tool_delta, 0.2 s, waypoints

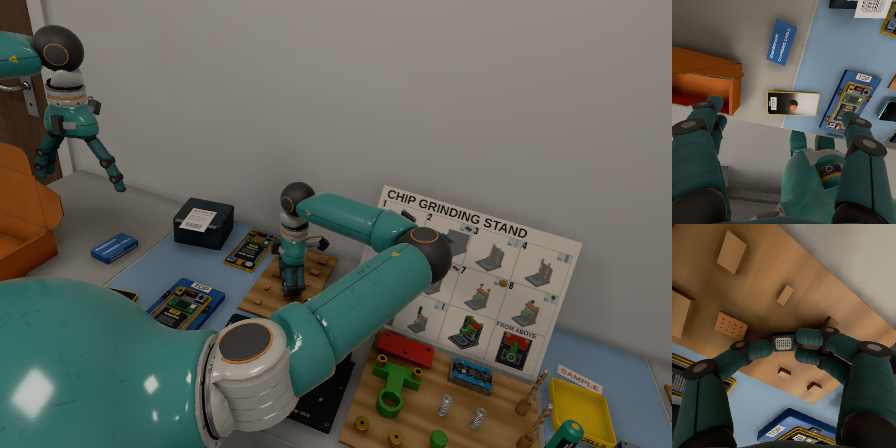R -9 674 761, 0 100 0, 34 0 -94, 21, tips 0 -20 130, 12 19 131, -12 19 131. L -424 445 742, 0 100 0, 99 0 -14, 126, tips 0 75 145, 12 -74 147, -12 -74 147. Base. Camera 687, 8 54 84, 99 -16 0

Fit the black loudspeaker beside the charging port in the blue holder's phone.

R500500500500500500490t500505500i500495500m500496500
